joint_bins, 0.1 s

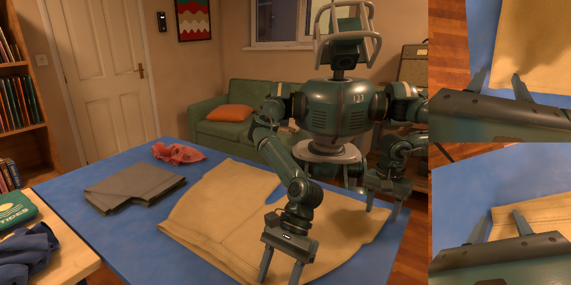R joints 90 7 -107 37 -110 61 -115, 741 -175 800, 54 -25 -80, -42 -91 0, 55. L joints 90 35 -93 109 89 -87 43, 416 106 794, 1 0 -100, -52 -85 0, 55. Torso joints 243. Base. Camera 1179 -152 1311, -88 -28 -37, -28 96 -6

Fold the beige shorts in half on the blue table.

127 127 128 125 128 127 127 127 127 128 128 127 127 128 128 128 128 128 128 128
